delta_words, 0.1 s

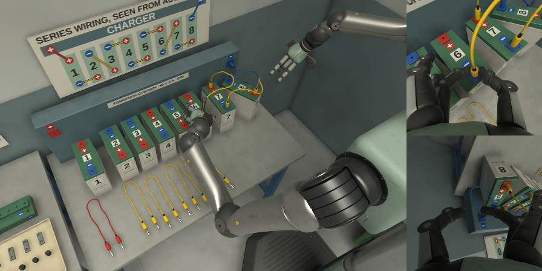R 374 920 1030, -49 87 11, -44 -14 -89, 23, tips 0 -23 128, 23 102 130, 0 19 130, -23 98 133. L 23 986 800, 8 60 79, 98 12 -18, 9, tips 0 15 144, 23 -77 145, 0 -12 146, -23 -78 145. Base. Camera 1918, 2 82 57, 100 -2 0

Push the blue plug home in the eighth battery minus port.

R right 28 down 4 near 50 tipnear 7 cw 5 tipright 3 open 1t500501500i500501500m500502501r500502498 L left 1 down 9 near 1 tipnear 1 close 9t500479490i500500500m500532481r500499499 B500500500
